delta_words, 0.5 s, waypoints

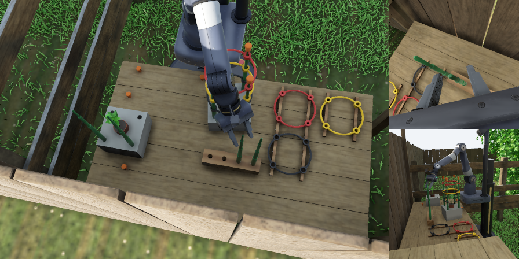R 71 1072 345, 30 80 -52, -86 0 -50, 46. Base. Camera 2087, -8 94 33, 100 8 0

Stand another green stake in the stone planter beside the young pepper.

R right 0 tipaway 0 close 46 B500500500
